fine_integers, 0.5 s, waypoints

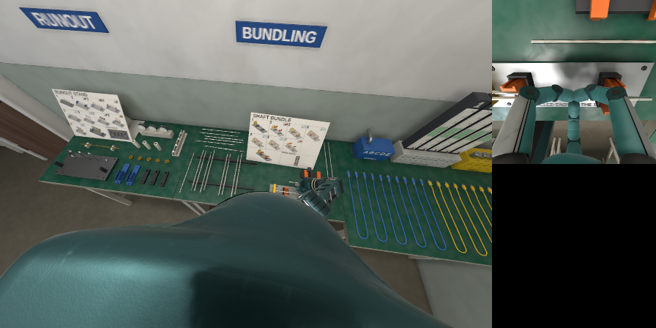R 453 -210 818, 0 0 -100, -38 -93 0, 2, tips 0 -8 137, 6 4 138, -11 7 137. Base. Camera 93 17 1700, 46 13 -88, 27 -96 0
45284,-20988,81792,-30823,6060,-27,201,0,-769,13704,606,350,13781,-1146,661,13713,0,0,0

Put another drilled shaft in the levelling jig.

45224,-20338,81401,-30826,6064,-51,0,0,-172,13207,-439,-247,12931,4,11,12963,0,0,0
